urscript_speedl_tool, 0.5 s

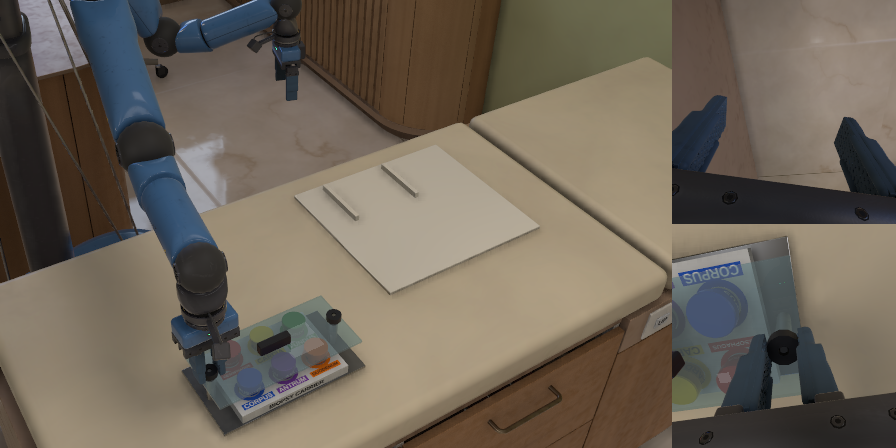R -167 1065 916, 0 100 0, -83 0 -56, 25. L -86 1109 1907, 0 100 0, -30 0 95, 94. Base. Camera 1925, 2 63 77, 100 -4 0

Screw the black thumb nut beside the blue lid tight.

speedl(in_tool([0.000, 0.000, 0.000, 0.00, 0.00, -0.03]), a=5) # right
rq_move(145) # right
speedl(in_tool([0.000, 0.000, 0.000, 0.00, 0.00, 0.00]), a=5) # left
rq_move(0) # left
set_base([0.000, 0.000, 0.000])
